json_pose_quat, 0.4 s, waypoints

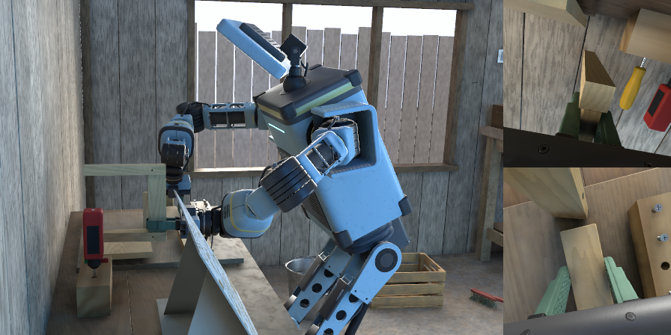R 458 -177 849, 0 -34 -94, -100 1 0, 44. L 552 231 933, 100 -9 1, 9 100 0, 15. Base. Camera 658 1752 1405, -23 -95 -21, -97 23 2
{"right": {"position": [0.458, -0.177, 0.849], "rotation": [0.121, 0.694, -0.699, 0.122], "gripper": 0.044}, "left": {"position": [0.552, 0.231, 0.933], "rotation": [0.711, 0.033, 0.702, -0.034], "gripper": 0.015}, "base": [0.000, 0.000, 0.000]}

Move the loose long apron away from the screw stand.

{"right": {"position": [0.476, -0.175, 1.001], "rotation": [0.078, 0.552, -0.823, 0.108], "gripper": 0.033}, "left": {"position": [0.551, 0.232, 0.934], "rotation": [0.712, 0.033, 0.701, -0.034], "gripper": 0.000}}
